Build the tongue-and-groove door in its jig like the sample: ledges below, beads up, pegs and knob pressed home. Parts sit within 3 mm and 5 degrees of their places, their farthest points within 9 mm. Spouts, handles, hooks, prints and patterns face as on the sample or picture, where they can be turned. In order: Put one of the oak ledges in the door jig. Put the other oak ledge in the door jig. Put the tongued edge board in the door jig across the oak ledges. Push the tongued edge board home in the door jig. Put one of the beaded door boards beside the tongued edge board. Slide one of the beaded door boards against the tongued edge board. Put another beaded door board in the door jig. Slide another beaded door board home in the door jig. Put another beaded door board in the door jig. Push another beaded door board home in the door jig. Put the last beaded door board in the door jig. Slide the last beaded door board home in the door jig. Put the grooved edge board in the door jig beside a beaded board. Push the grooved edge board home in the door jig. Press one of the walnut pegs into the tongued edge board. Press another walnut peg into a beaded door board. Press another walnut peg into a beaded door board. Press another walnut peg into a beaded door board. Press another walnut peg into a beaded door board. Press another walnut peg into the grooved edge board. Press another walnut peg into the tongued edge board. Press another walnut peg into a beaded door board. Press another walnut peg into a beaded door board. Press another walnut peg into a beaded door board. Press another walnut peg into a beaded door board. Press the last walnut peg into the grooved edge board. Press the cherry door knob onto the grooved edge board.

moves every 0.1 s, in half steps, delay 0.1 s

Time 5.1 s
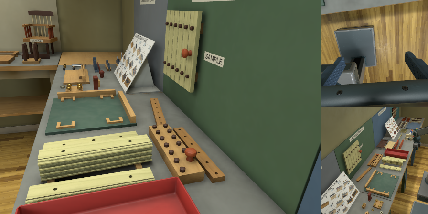C522 R392533369500600500528500404110e319436400

hold
B500500495
B500500483
B500500466
R500500498 B500500450
B500500439
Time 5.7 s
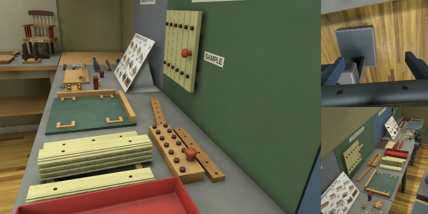C522 R389533362500600500520500402110e319436399

R500500498 B500500431
B500500428
B500500430
B500500436
B500500446
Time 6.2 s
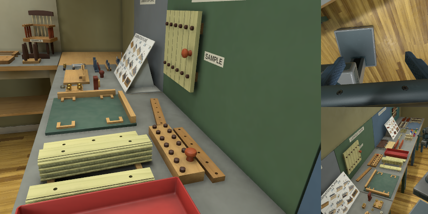C522 R377533343500600500497500400110e317436396

B500500459
B500500476
R501500502 B502500493
B511500511
B526501527
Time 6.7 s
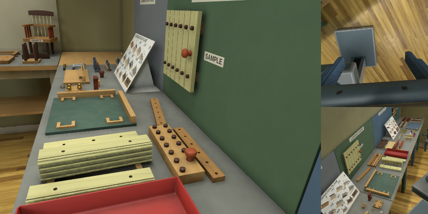C522 R372533336500600500487500401110e318436394

R505502502 B542502542
B552502550
B556503552
R500498500 B553503550
B545502543
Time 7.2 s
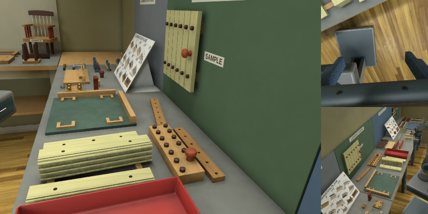C522 R405533347500600500503500400110e339436394

B531501528
B515500512
hold
R495500497
hold
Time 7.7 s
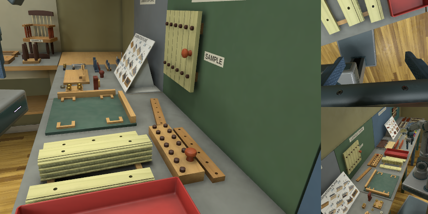C522 R420533353500600500510500401110e354436396

hold
hold
hold
R504480501500498500460
R512464505500494500460
R532472516500484500460
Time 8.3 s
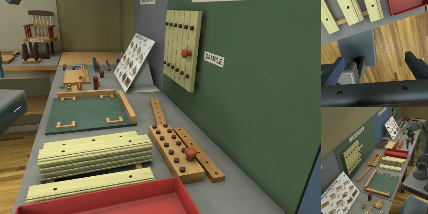C522 R420532353500600500510500401101e353436396

R554490528500472500471
R575500535499464498500
R580500537499462498500
R580498539499462498500
R583500541499462498500
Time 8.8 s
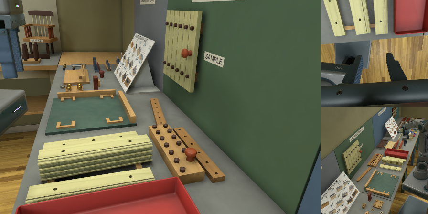C522 R435528360500600500535500406042e364437401

R582500539499460498500
R581500537499462498500
R582498539499462498500
R582498539499462498500
R582500539499462498500
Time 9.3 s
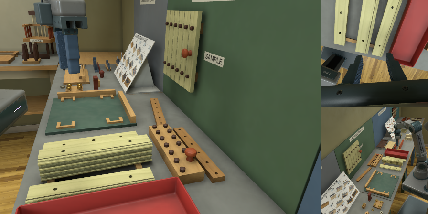C522 R459528372502600500568499427042e385442410

R582500539499462498500
R582500539499460498500
R580498539499460498500e557530517
R580498539499462496500
R583500541499462496500
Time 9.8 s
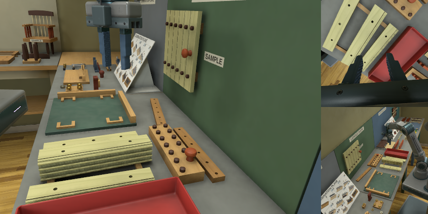C522 R479528381502600500588498453042e398448413

R582500539499462498500
R582500539499462498500
R582500539499462498500
R580498537499462498500
R580500537499462498500
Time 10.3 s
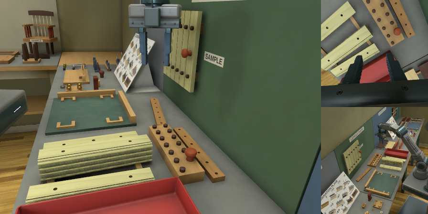C522 R502528393504600500599496490042e417461413

R580502537499462498500
R570508532499462498500
R560516526499462498500
R553530524499470498500
R551552525499480498500
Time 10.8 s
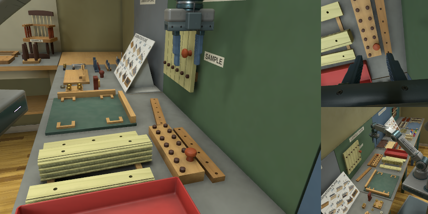C522 R521530402505600501597495525042e432478411

R543580521499490498500
R529598513e524544512
R516608506e515532516
R509612504e513528515
R507612502e513530511
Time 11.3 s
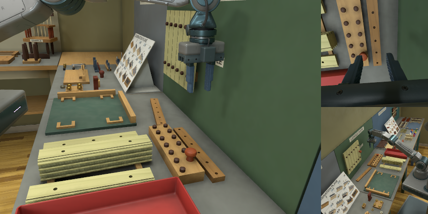C522 R529554405505600501595495531042e439491413

R507610502502500499500e516536506
R507606502e518542503
R506598500
R504578501
R502552501
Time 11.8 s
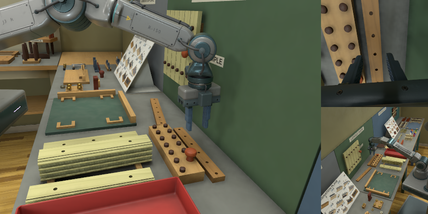C522 R531582406505600502595495531042e443501414

R500524500
R500506500
hold
hold
R500516500499500504500
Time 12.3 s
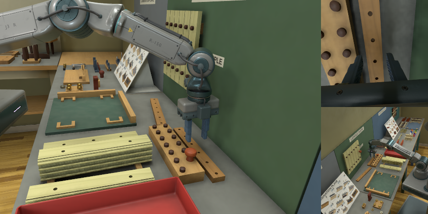C522 R531587406505600502595494531042e444503414

R500532500498500507500
R502542499498500507500
R502538501497498505500
R501534502
R501528502501500502500
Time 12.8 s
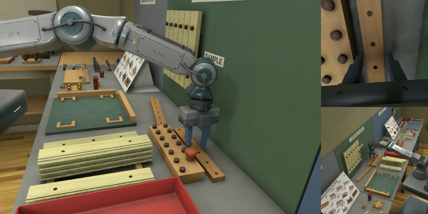C522 R531595406501600500595499532042e446512413

R500516500
hold
hold
hold
R500500500500500500480
hold
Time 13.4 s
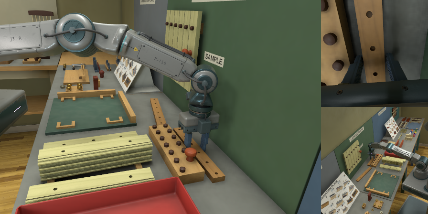C522 R531598406500600501595500532042e447515412

hold
hold
R500488500
R500470500
R495444504
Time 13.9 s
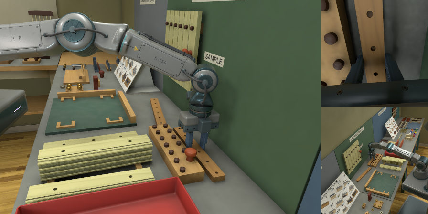C522 R531597406500600500595500532035e447515412

R484420509
R467412522
R445424539e456394548
R427448550
R415470560
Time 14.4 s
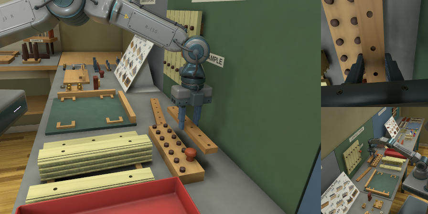C522 R523578412500600501595500532035e440495418

R410486562
R409492560
R409494560
R409494560
R410494562e438448537
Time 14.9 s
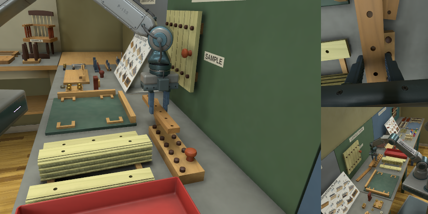C522 R499575428500600500595500531035e424473430

R410492562e437454535
R410492562
R410494562
R410494562
R410494563
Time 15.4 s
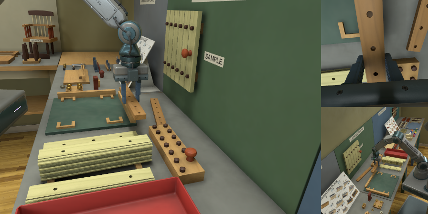C522 R472573446500600500595500531035e404458438

R410494562
R410494562e437472520
R410492562
R410492562
R411494559
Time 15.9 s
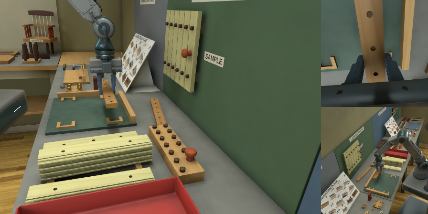C522 R450572461500600500595500531035e391452442

R417494557
R428494548
R447496534
R471498521
R488500510
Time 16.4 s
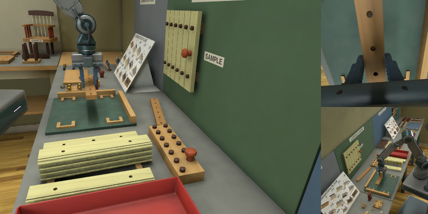C522 R431570473500600500595500531035e378448443

hold
hold
R486508494501500496500
R469520488502500491500
R448532480502500485500
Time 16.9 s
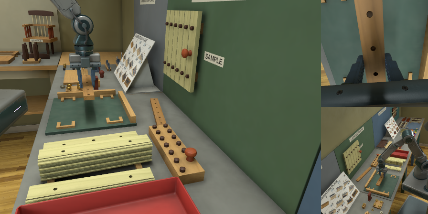C522 R428573472503600501595497531035e376447443

R432542474501498481500e459492503
R425550472503498480500e458496512
R430552474503500480500e467504522
R457552481502500487500e494514531
R481550493e522522533
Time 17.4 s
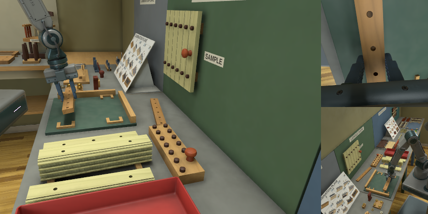C522 R412584466519598502593481532035e369446445

R496542499e534522525
R501530502
R499514504
R498504507
R497504505502500501500
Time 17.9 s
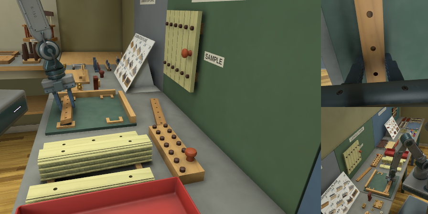C522 R411592466519598503593481532036e374451451

R499508502507500502500
R497506503
R494502500
R494500500499500504500
R498500501498498509500
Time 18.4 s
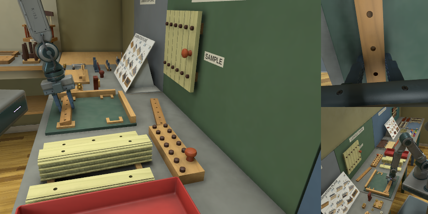C522 R410593465519598505593481531036e378451450

R498502501496498514500
R498502501496500516500
R498502501496500514500
R500500500497500511500
R500502500498500509500
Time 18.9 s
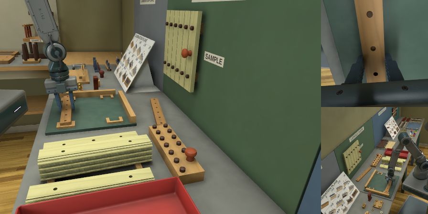C522 R410594465507600502595493531035e383452448

R502504501498500507500
R502506501498500507500
R502504501497500505500
hold
R502502501500500500500
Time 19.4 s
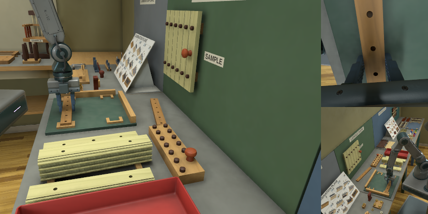C522 R410595466500600500595500531036e386453448

hold
hold
R500500500500500500500
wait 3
R500500500500500500514
hold
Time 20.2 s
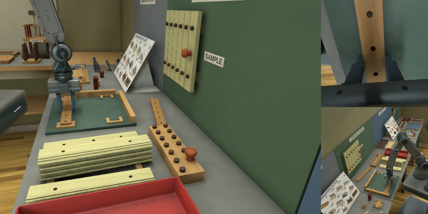C522 R410595466500600500595500531050e386453448

hold
R502486499
R502468499
R513442501
R525424501500502500500
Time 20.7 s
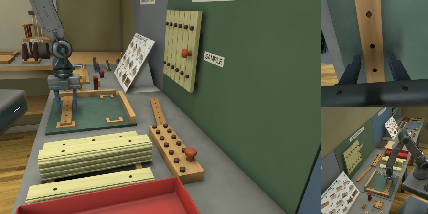C522 R411590466500600500595500531049e384451446

R554428505500504500500
R580448510500506500503
R599474511500508500500
R605492511500508500500
R608498513500506500500e552532529
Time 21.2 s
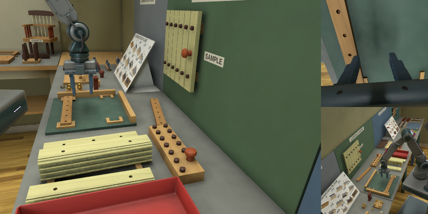C522 R432577468500600500597500526052e385449440

R608500513500506500500
R606500513500506500500
R605500511499506498500
R606500513499506498500
R606500513500506500500
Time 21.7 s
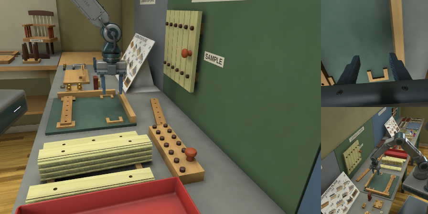C522 R461577472500600500598501521052e400459446

R606500513500506500500
R606500513500506500500e557558517
R606500513501506498500e558564514
R606502513501506498500e561572509
R595518510500506500500
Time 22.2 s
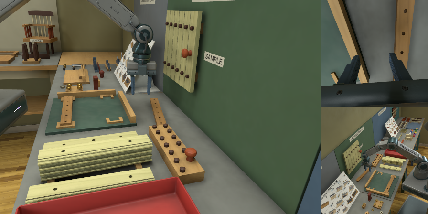C522 R486577476499600500599501516052e413472449

R576540509500504500500
R547548505
R521542502501502498500
R504524501
hold
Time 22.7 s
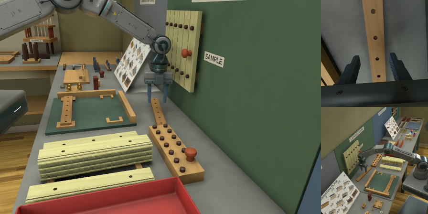C522 R500587477499600500599501513052e426490450

R498502501
hold
hold
hold
R502514501
R506530505
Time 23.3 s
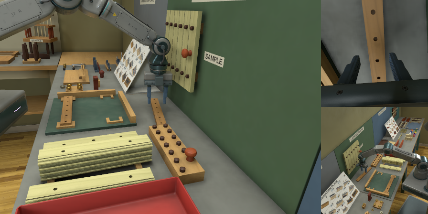C522 R500587477500600500599500513052e426490450

R506540505
R505538503
R502534499
R502528499
R500516500
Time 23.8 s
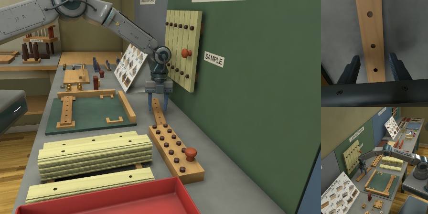C522 R501596478499600500599501513052e428496451

hold
hold
hold
hold
R500500500500500500469
hold
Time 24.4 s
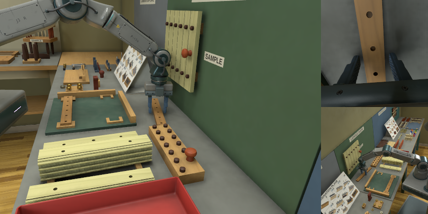C522 R501598478499600500599501513052e429497451

hold
hold
R499492498
R498474499
R481460499500496500500
R451454502500494500500
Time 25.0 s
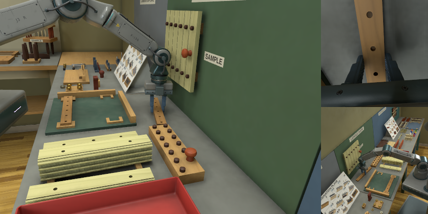C522 R501596478499600500599501513035e428495451

R424454503500492500500e446420507
R411454503500490500500e438418508
R409456501498490501500
R407458502499490502500
R406458504501490502500
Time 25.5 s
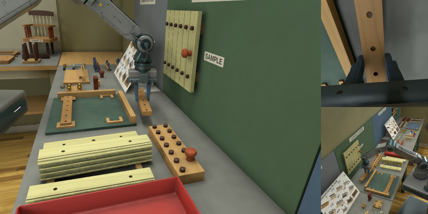C522 R482584479500600500598500520035e414476452

R407456504500490500500
R411458503500490500500
R417462501499490502500
R432468501499492502500
R450476500
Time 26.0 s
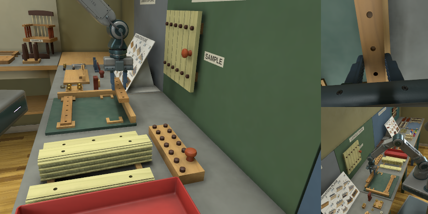C522 R458573479500600500596500529035e398459447

R469486501500498500500
hold
R498498501
hold
hold
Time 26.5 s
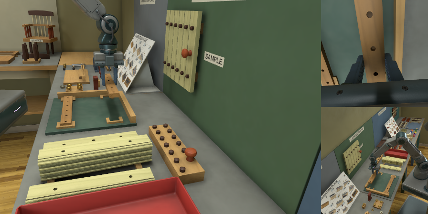C522 R451570479499600500595501531035e392455445

R502516499502500493500
R502536499502500485500e492504517
R500556500503500476500e488508531
R501568502504500470500e490514536
R502568499502500479500e504524534
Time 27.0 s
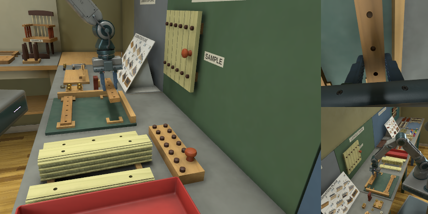C522 R451579479512599502594488531035e391456450

R500560500
R500546500
R500532500
R499516502
R498506507
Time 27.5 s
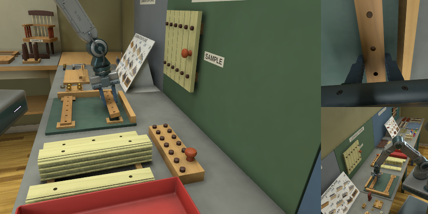C522 R451591479519598502593482531035e395462455

R497504505504500501500
R497508505507500502500
R496506501506500500500
R494502500502500501500
R492500500499500504500
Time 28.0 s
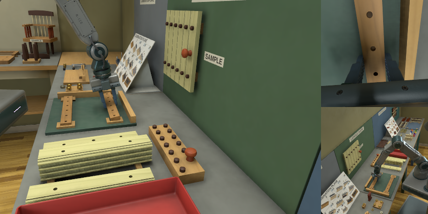C522 R451594479518598506593481530035e397462453

R496500501498498509500
R496500501496498514500
R499500502494500516500
R499500502496500514500
R500502500496500509500
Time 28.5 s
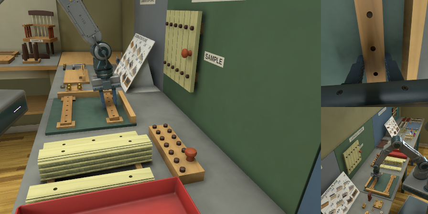C522 R450594479509600503595490531036e400463453

R500504500498500507500
R501504502498500507500
R501504502498500507500
R502504501498500507500
hold
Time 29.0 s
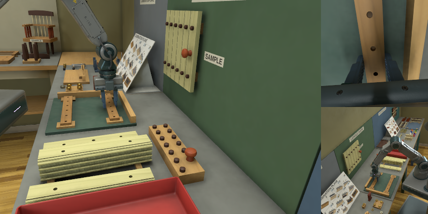C522 R450595479501600500595499531036e403466453

R501502502
hold
hold
R500500500500500500500
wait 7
R500500500500500500514
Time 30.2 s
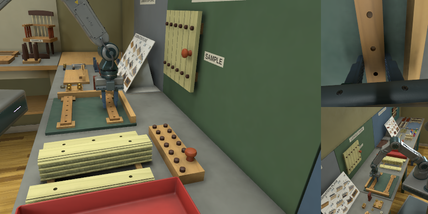C522 R450595479500600500595501531035e404466453

hold
hold
hold
R500494500
R500478500500504500500
R501456496500508500500
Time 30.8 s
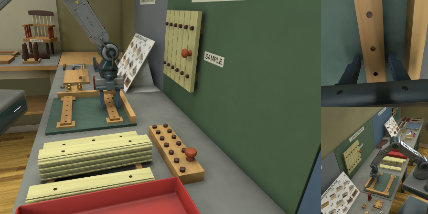C522 R451594479499600500595501531049e403465452

R505432480500510500500
R508420462500514500500
R510438449500522500500
R510464441500530500518
R515484431501534502500
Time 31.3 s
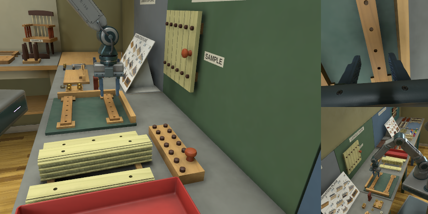C522 R452579473500600500598500519049e397457445

R518494418501538502500
R520500405499540502500e507494475
R522500398498538501500e509494474
R523498393500538500500e514494469
R523500391500540500500
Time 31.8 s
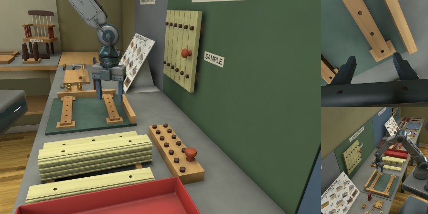C522 R458577448499600500598501482067e399453435

R523500391500540500500
R523500393500538500500
R523500391501538502500
R523500391499540502500
R523500393498538501500
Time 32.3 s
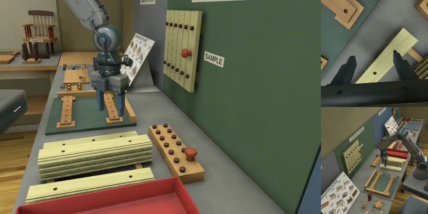C522 R463577422499600501587502451067e404454427

R523500393500538500500e529514471
R523500393500540500500
R523500393500540500500
R523500393500538500500
R523500391500538500500
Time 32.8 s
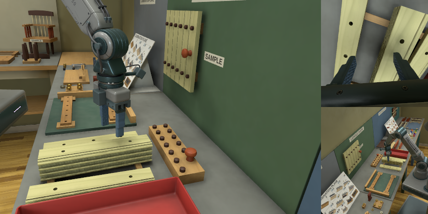C522 R470577393498600501564502423067e412457418

R523500393498538501500
R522502402499538502500
R517514422500530500500e535534471
R513526444500520500500
R506536471500510500500
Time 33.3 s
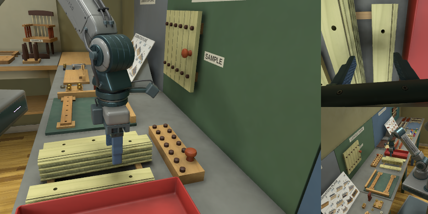C522 R476578367498600502535503406067e421465408

R502536487
R501524496
R500508500
hold
hold
